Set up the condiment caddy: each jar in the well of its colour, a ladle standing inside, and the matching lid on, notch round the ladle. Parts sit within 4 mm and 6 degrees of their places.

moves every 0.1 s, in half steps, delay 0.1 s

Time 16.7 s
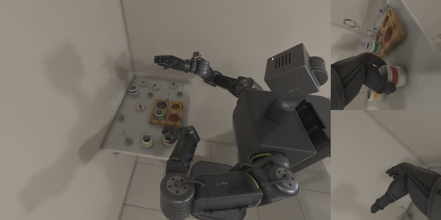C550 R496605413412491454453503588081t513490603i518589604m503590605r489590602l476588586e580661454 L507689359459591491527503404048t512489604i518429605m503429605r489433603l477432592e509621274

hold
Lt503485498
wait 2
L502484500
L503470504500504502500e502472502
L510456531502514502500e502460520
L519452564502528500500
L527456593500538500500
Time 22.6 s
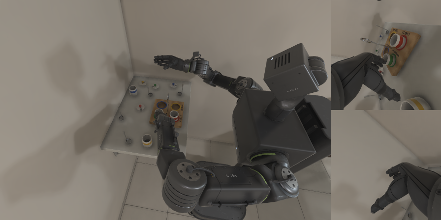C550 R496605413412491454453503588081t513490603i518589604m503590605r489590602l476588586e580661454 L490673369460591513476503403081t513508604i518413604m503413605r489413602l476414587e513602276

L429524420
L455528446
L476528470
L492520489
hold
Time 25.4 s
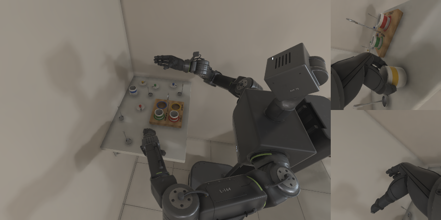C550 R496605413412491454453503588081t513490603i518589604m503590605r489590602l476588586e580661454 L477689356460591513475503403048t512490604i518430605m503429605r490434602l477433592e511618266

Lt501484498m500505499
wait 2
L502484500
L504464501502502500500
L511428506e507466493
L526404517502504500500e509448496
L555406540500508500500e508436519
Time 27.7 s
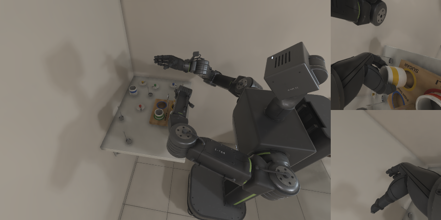C550 R495605413412491454454503589081t513490603i518589604m503590605r489590602l476588586e580660453 L522674420465591523451503413048t512490605i518430605m504430605r489434602l477433592e516622317

L489524496e500534500
Le500516500
hold
hold
hold
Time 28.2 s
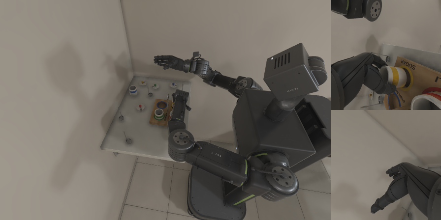C550 R495605413412491454454503588081t513490603i518589604m503590605r489590602l476588586e579661454 L520680421465590524451504413048t512490605i518430605m504430605r489434602l477433592e516631317

hold
hold
L501498496
hold
L501498496
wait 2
L502500498500500498500
L502504498497500496500e503514505
L502508498e503518505
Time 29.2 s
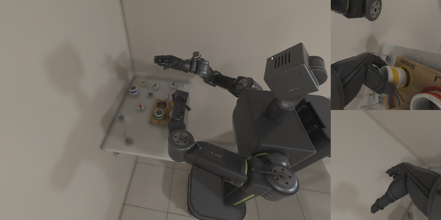C550 R495606413412491454453503588081t513490603i518589604m503590605r489590602l476588586e580661454 L520680420465591524451504413048t512490605i518430605m504430605r489434602l477433592e516631317

L504510497498500498500t501483498i499508500m500504499r501502500e505526503
L504510497e504526499
L501510496e504528499
L502512498e504526499
L502512498e504526499
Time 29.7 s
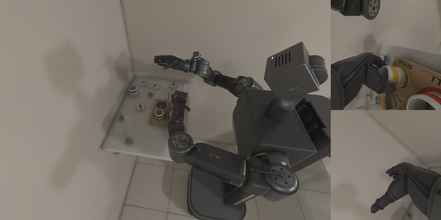C550 R496605413412491454453503588081t513490603i518589604m503590605r489590602l476588586e580660454 L520683420467592522451503413048t513490605i518430606m504429605r490434602l477433592e516636317

L502512498e504522501
L502510498e504520499
L502510498e503510504
L504510497e502508502
L504510497
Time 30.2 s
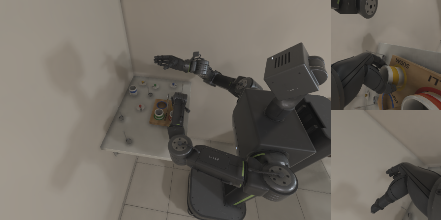C550 R495606413412491454453503588081t513490603i518589604m503590605r489590602l476588586e580661454 L520686420467592522451503413048t513490605i518430606m504429605r490434602l477433592e517640317

hold
hold
L502498498
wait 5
R495510505t500501500i500499500r500498500l500498501 L502498498t501491499i499505499m500503499r500501500
R482524514502500498500t500507502i500496501m500498500 L502496498t500499500i500501500m500501500r500501500
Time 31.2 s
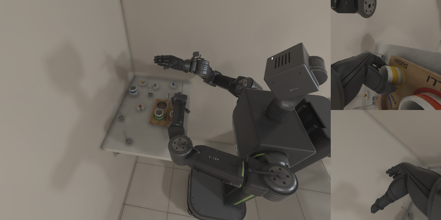C550 R496606413412491454453503588081t513490603i518589604m503590605r489590602l476588586e580661454 L520687420466592522451503413048t512490605i518430606m503429605r490434602l477433592e517641317

R464546532506502489500t500501501i500498501l500499500 Lt500501500i500499500m500499500r500499500l500499500
R448566545512502479500m500498500 L502492498t500501500i500498500m500498500r500498500l500498500
R438580555520502465500i500501500l500499501e522476518 L502482498t500501500i500498500m500497500r500497500l500497500
R433586560524502456500e508464521 L503468495t500502500i500497500m500497500r500497500l500497500
R431588563527504452500e491462516 L506440489t500509500i500493500m500493500r500489500l500491499
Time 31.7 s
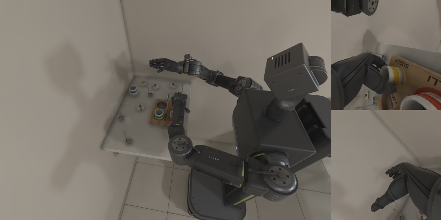C550 R487617421411504454454503589081t513492604i518587605m503587605r490588602l476586586e584661455 L520686420466592522451503413052t513492605i518427605m503427605r490432602l477431592e517640317

R429590563529504449500l500501500 L512418477t500514500i500490500m500488500r500485500l500487496
R427590564529504449500 L524418448t500513499i500490500m500488500l500488495
R427588564529504449500 L539432419i500495500m500494500r500492500
R427590562529506449500 L549446398i500497499r500496500
R426590560529506449500 L555454389t500501500l499496498
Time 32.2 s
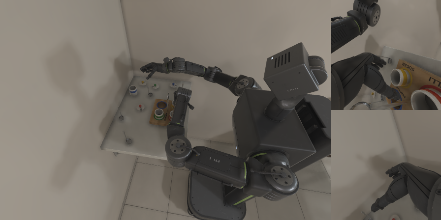C550 R470639436419545461457501590081t513491604i518587605m503587605r489588602l477585587e578655456 L524671413466591523451503413080t512507604i518415605m503413605r490415602l477418589e513632310

R426590560529504449500 L557458387l499496498
R424590560526504448500 L555460389i500499500e486472419
R424590560527504450500 L551462398
R426590558527504452500 L545466409
R434588550523504461500 L535476430
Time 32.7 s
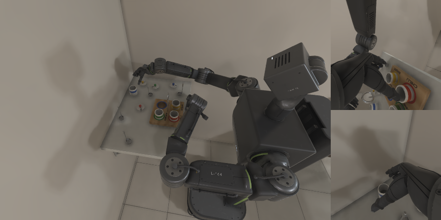C550 R454660450443578476459499591081t513491604i518587605m503587605r490588602l477585587e560652448 L535661389466591523451504413081t512508604i518413605m503413605r490413602l477415588e509627291

R447580541517504472500 L525484452
R469562527 L515492475
R486544513507502493500
R496524503
R502508498502500500500
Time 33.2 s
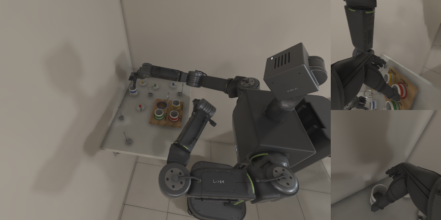C550 R444677460460590486461497592081t513491604i518587605m503587605r490588602l477585587e547649437 L540658380466591523451503413081t512508604i518413605m503413605r490413602l477415587e508624285

hold
hold
R502498498
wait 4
R503496495
R505494495
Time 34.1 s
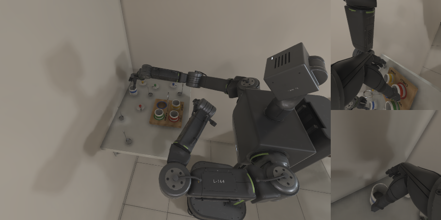C550 R444679460460591486461497592081t513491604i518587605m503587605r490588602l477585587e547650436 L540658380466592522451503413081t512508604i518413605m503413605r490413602l477415587e508624284

hold
hold
hold
R502514498t500504501i500498501m500498500r500498500l500498501
R502532498t500510501i500492501m500492500r500492500l500493503
R502546498t500514500i500489500m500488500r500488500l500489504
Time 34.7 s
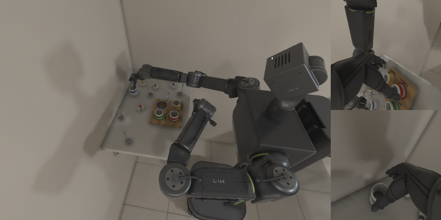C550 R444679459460591486461497592081t513492604i518587605m503587605r490587602l477584588e547650437 L540658380466591522451503413081t512508604i518413605m503413605r490413602l477415587e508624285

R502548498t500511500i500490500m500488500r500488500l500488502
R502540498t500509499i500491499m500488500r500488500l500490500
R502526500t500506500i500489500m500488500r500488500l500498499
Rt500506500i500490500m500495500r500495500l500498500
R504504497t500503500i500501500m500501500r500496500
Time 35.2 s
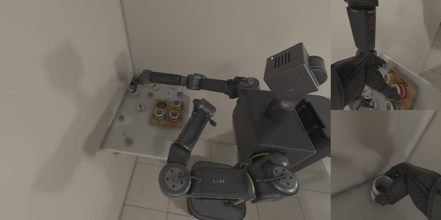C550 R444689460460591486461497592050t513507604i518570605m503569605r490569602l477567592e547653435 L540658380466592522451503413081t512508604i518413605m503413605r490413602l477415587e508624285

Rt499510500i500499500m500500499
Rt500515499i499495500m500497500
Rt500517498i499492499m500495499
Rt500515498i500491499
Rt500515498i500491499m500494499
hold
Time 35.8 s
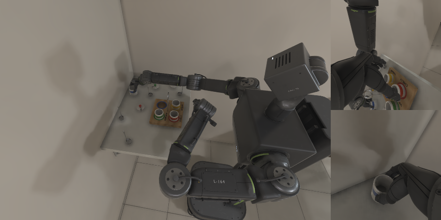C550 R444689459460591486461497592048t513510604i518570605m503570605r490565602l477566592e547654435 L540658379466591522451503413081t512508604i518413605m503413605r490413602l477415587e508624285

hold
R502482498
R503464495500498500500e500484510
R516438478500492502500
R534422456500486500500
R555432426500476500500
R571450404500470500500
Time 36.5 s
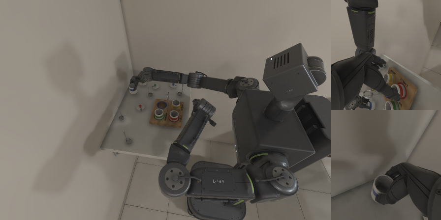C550 R446681456460590485457496590048t513510604i518570605m503570605r490565602l477566592e550652439 L540658380467592522451503413081t512508604i518413605m503413605r490413602l477415587e508625285

R585472393500468500500
R596482397500466498500e573512547
R610490409500466498500e582502551
R622496425500466498500
R631502443500466498500
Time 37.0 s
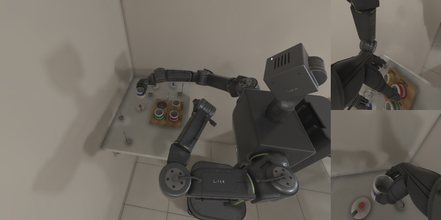C550 R464674436464590477438495578048t513510604i518570605m503570605r490565602l477566592e565655450 L540658380467592522451503413081t512508604i518413605m503413605r490413602l477415587e508625284

R634506457500466498500
R626514467500470498500
R609520472498478498500
R575526479498486498500
R542526486
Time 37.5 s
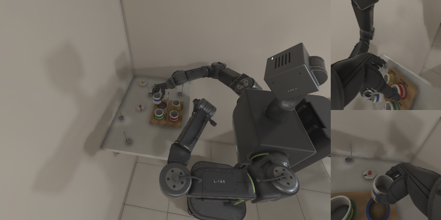C550 R491676426470591470422495563048t513510604i518570605m503570605r490565602l477566592e589649461 L540658380467592522451503413081t512508604i518413605m503413605r490413602l477415587e508625284

R517520493500496498500
hold
hold
hold
hold
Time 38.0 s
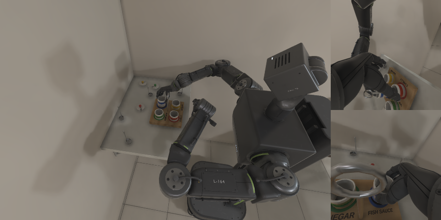C550 R496680425472591468420496560048t513510604i518570605m503570605r490565602l477566592e594647462 L540658380467592522451503413081t512508604i518413605m503413605r490413602l477415587e508625284

R502500498
R502504498
R502506498
R502508498
R502508498
R502510498
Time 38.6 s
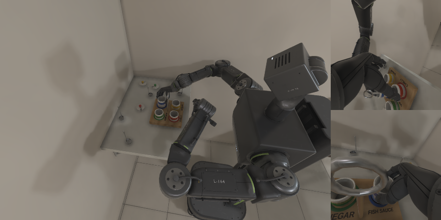C550 R496682425472591468420496560048t513510604i518570605m503570605r490565602l477566592e594647462 L540658380466592522451503413081t512508604i518413605m503413605r490413602l477415587e508625284

R502510500
R502510500
R502510498
R502512498
R502512498
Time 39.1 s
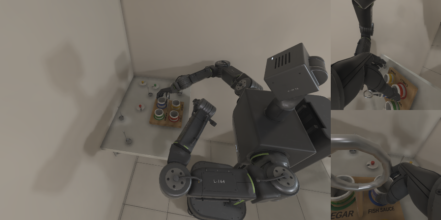C550 R496684425472591468420496560048t513510604i518570605m503570605r490565602l477566592e594648462 L540658380466592522451503413081t512508604i518413605m503413605r490413602l477415587e508625284

R502510498
R504508497
hold
hold
R502498498
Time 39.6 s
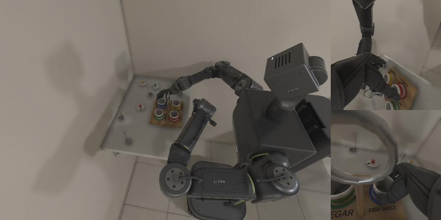C550 R496687425472591468420496560048t513510604i518571605m503570605r490565602l477566592e594649462 L540658380466591522451503413081t512508604i518413605m503413605r490413602l477415587e508625284

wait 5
Rt500508500i499495500m501497500
R502496498t500501500i500499500m500499500
Rt500499500i500501500m500501500r500501500l500501500
R502494498t500499500i500502500m500502500r500502500l500502500
R502488498t500498500i500502500m500502500r500503500l500503500
R504478499t500498500i500503500m500503500r500504500
R504464499t500492500i500507500m500507500r500512500l500510498
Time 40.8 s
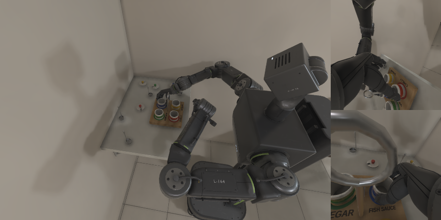C550 R496686425472591468420497560052t513508605i518573605m503572605r490566602l477568592e594649462 L540658380466592522451503413081t512508604i518413605m503413605r490413602l477415587e508625284

R502452498i500505500m500506500r500512500l500510498
R501452496r500508500l500508498
R501460496
R502476498
hold
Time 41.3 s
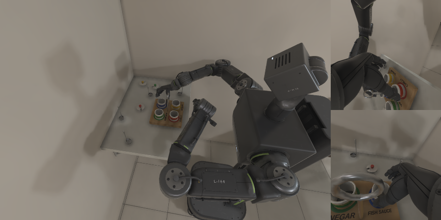C550 R497677425472591468420496560066t513500605i518579605m503579605r489579603l477579590e593646462 L540658380466592522451503413081t512508604i518413605m503413605r490413602l477415587e508625284

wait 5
R502500498
hold
hold
hold
hold
R502496502502498500500
R505492505504492497500
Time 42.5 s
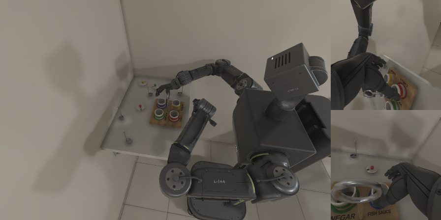C550 R496676425472591468420496560066t513500605i518579605m503579605r489579603l477579590e593646462 L540658380466592522451503413081t512508604i518413605m503413605r490413602l477415587e508625284

R511486514505482495500e511486504
R516476521509470494500e524482507
R522462526512460498500e532476508
R522442528515450503500e536466509
R522422528516442509500e536456509
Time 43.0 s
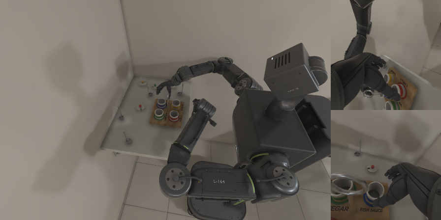C550 R499673428480593469411496546066t513500605i518579605m503579605r489579603l477579590e597642463 L540658380466592522451503413081t512508604i518413605m503413605r490413602l477415587e508625284

R518402527520436518500e538450509
R513382524522434530500e534442506
R507366517527434542500e531436502
R504354507530438549500e525436501
R502350500531444553500e520440496
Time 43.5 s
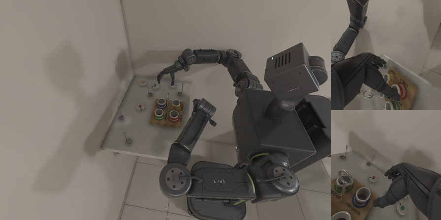C550 R502651435478594475403477499067t513500605i518579605m503579605r490579603l477579590e605630465 L540658380466592522451503413081t512508604i518413605m503413605r490413602l477415587e508625284

R498354492529452555500e513444495
R498368488527460552500e509452496
R497388484524470546500
R497412486517478535500
R500442488511486524500
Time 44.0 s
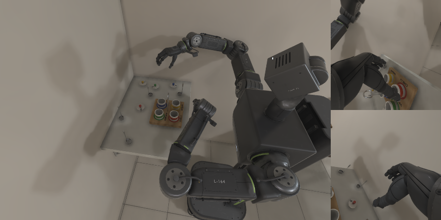C550 R500620434450585483425448459067t513500605i518579605m503579605r490579603l477579590e608618464 L540658380466592522451503413081t512508604i518413605m503413605r490413602l477415587e508625284

R500470492507494513500
hold
hold
hold
hold
hold
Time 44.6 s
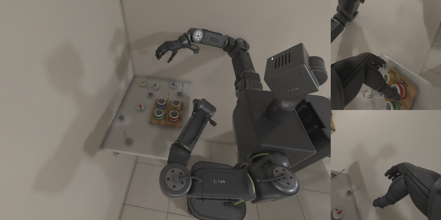C550 R500613433442580484434443452067t513500605i518579605m503579605r490579603l477579590e608615464 L540658380466592522451503413081t512508604i518413605m503413605r490413602l477415587e508625284

R505500497
hold
hold
hold
L485500495500498500500t500497500i500503500m500502500r500501500l500502501
L464502491502494498500t500491500i500509500m500508500r500507500l500507503
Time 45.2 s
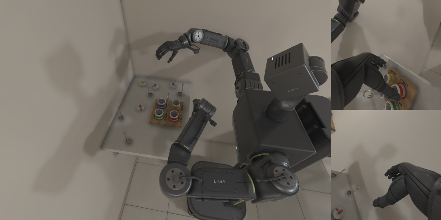C550 R500613433442580484434443452067t513500605i518579605m503579605r490579603l477579590e608616464 L540658380466592522451503413081t512508604i518413605m503413605r490413602l477415587e508625284

L427504484503482495500t500487500i500513500m500512500r500511500l500511504
L400504477506466491500t500488500i500512500m500512500r500511500l500512502
L382504472511450485500t500488500i500512500m500512500r500511500l500511500
L378504473517442484500t500493500i500511500m500512500r500511500
L380506473521438484500t500495500i500505500m500505500r500510500l500502500
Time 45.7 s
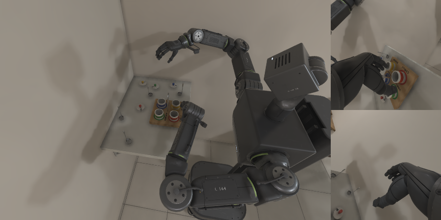C550 R500613433442580484434443452067t513500605i518579605m503579605r490579603l477579590e608616464 L523659377468593520467509406050t513492605i518430605m503428605r490427602l477432592e509628275

L378506473522434485500t500496500i500504500m500505500r500505500l500501500
L378506473522434489500r500503500
L376506474521432492500t500499500i500501500m500501500e508528478
L374506474517432493500t500495500i500503500m500502500
L372506472515430491500t500498500i501500500m500501500
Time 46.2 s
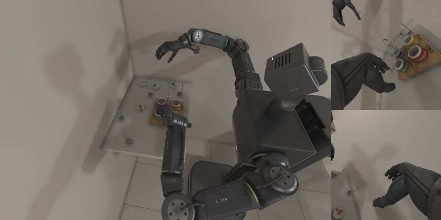C550 R500613433442580484434443452067t513500605i518579605m503579605r490579603l477579590e608616464 L496660371469593519516525405036t513486605i518437605m503437605r490437603l477436592e511636266

L373506474510430490500t500496500i500502500m500502500
L373506474508430490500t500501500i500499500m500499500
L373506474508430490500t500501500m500499500e492502542
L373506474509432492500
L379510475509442496500
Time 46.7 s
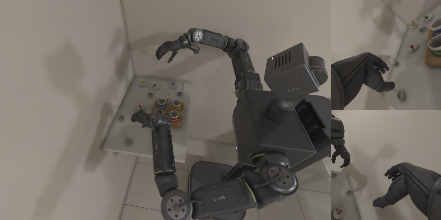C550 R500613433442580484433443452067t513500605i518579605m503579605r490579603l477579590e608616464 L467663366470595510564528428033t513484605i518438605m503437605r490437603l477436592e510639271

L394516478508456498500
L427524484506472501500
L464526491
L489518496
hold
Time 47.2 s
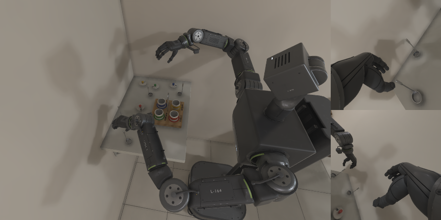C550 R500613433442580484433443452067t513500605i518579605m503579605r490579603l477579590e608616464 L447667362470595505583528453034t512484605i518438605m503437605r490437603l477436592e510641279

hold
hold
hold
hold
L502512498t500495500i500505500m500505500r500506500l499505500
L502526498
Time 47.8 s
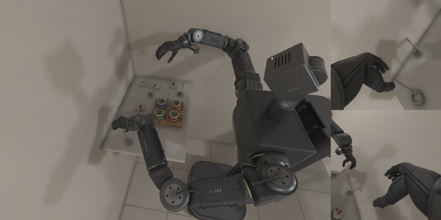C550 R500613433442580484434443452067t513500605i518579605m503579605r490579603l477579590e608616464 L446668362470595505583529453034t512484605i518438605m503437605r490437603l477436592e510641279

L502538498t500495500i500505500m500505500r500506500l500505500
L502540498500498500500t500495500i500505500m500505500r500506500l500505500
L502532498t500496500i500505500m500505500r500506500l500505500
L502520498t500496500i500505500m500505500r500506500l500505500
Lt500496500i500505500m500505500r500506500l500505500
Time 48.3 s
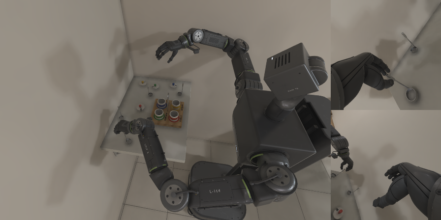C550 R500613433442580484433443452067t513500605i518579605m503579605r490579603l477579590e608616464 L446676362470595505584529454017t513476605i518446605m503446605r490448603l477445592e511645279

Lt500495500i500505500m500505500r500506500l500505500
Lt500495500i500506500m500505500r500506499l500505500
Lt500495500i500506500m500505500r500506499l500505500
Lt500495500i500506500m500505500l500505500
Lt500499500i500501500m500506500r500502500l500505500
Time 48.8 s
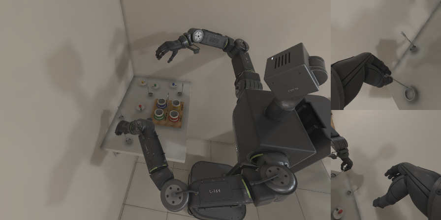C550 R500613433442580484434443452067t513500605i518579605m503579605r490579603l477579590e608616464 L446677362470595505584529454004t513470605i518453606m503454606r490457602l476452592e511646279

Lt501496498i499503498m500500499r500503500l501505500
Li499503498
Li500501499
Li500500499
hold
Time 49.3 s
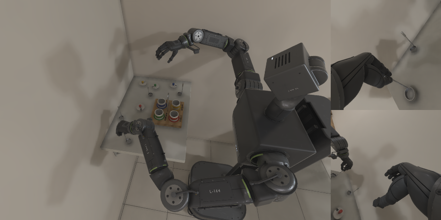C550 R500613433442580484434443452067t513500605i518579605m503579605r490579603l477579590e608616464 L446677362470595505584529454002t512470604i517458606m503454605r490460602l477458592e511646279

L504496497i500497500m500502499
L504482497e496486501
L504462497e494474499
L506426499t500496500i500499500l500501500
L513396502
